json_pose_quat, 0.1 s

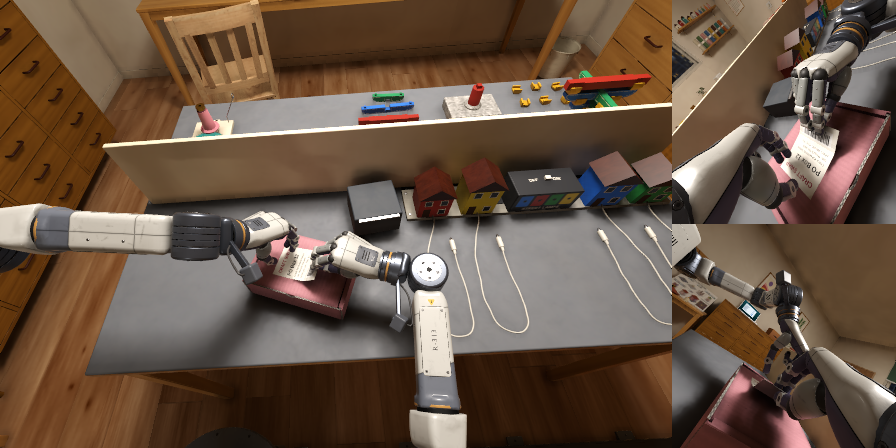R 594 -179 102, 1 77 -64, -2 64 77, 0, tips 15 41 124, 24 52 125, 7 52 125, -10 43 56, -22 41 51. L 596 -93 106, 3 -2 -100, -90 42 -4, 30, tips 15 -24 124, 24 -70 125, 6 -69 125, -10 -40 66, -22 -39 60. Base. Camera 335 -335 696, 51 21 -83, 30 -95 -5
{"right": {"position": [0.594, -0.179, 0.102], "rotation": [0.010, -0.007, 0.906, 0.422], "gripper": 0.000, "thumb": [0.015, 0.041, 0.124], "index": [0.024, 0.052, 0.125], "middle": [0.007, 0.052, 0.125], "ring": [-0.010, 0.043, 0.056], "little": [-0.022, 0.041, 0.051]}, "left": {"position": [0.596, -0.093, 0.106], "rotation": [0.009, -0.536, 0.844, -0.015], "gripper": 0.030, "thumb": [0.015, -0.024, 0.124], "index": [0.024, -0.070, 0.125], "middle": [0.006, -0.069, 0.125], "ring": [-0.010, -0.040, 0.066], "little": [-0.022, -0.039, 0.060]}, "base": [0.000, 0.000, 0.000]}

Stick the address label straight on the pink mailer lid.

{"right": {"position": [0.595, -0.181, 0.095], "rotation": [0.010, -0.007, 0.907, 0.421], "thumb": [0.017, 0.054, 0.119], "index": [0.022, 0.043, 0.122], "middle": [0.006, 0.045, 0.121], "ring": [-0.011, 0.043, 0.055], "little": [-0.021, 0.041, 0.052]}, "left": {"position": [0.596, -0.096, 0.091], "rotation": [0.013, -0.539, 0.842, -0.011], "thumb": [0.015, -0.025, 0.124], "index": [0.024, -0.069, 0.125], "little": [-0.021, -0.039, 0.060]}}
